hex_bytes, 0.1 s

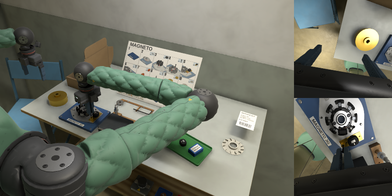R -252 741 893, 0 100 -1, 67 0 74, 7. L -565 668 1090, 0 100 0, 90 0 -43, 110. Base. Camera 818, 1 59 81, 100 -2 0

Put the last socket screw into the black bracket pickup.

80180382580180C7FFFF7800800800800800800000800800800
